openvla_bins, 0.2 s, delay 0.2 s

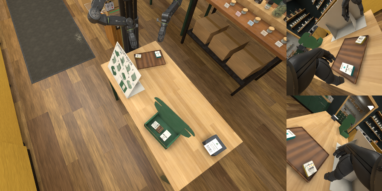R -83 -487 1409, 3 51 86, 35 80 -48, 59, tips 13 4 105, 17 75 105, 3 77 105, -10 75 102, -23 78 91. L 164 -563 1453, -2 51 86, 34 -80 49, 57, tips 13 -6 105, 18 -74 105, 3 -76 105, -11 -75 102, -23 -77 91. Base. Camera 1219, 1 -44 -90

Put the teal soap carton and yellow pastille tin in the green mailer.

137 135 138 132 138 149 160 128 131 128 128 127 128 128 129 128 128 128 128 128 127 128 126 144 133 131 154 172 186 128 128 128 128 128 128 128 128 128 128 128 128 128 128 128 128 128 128
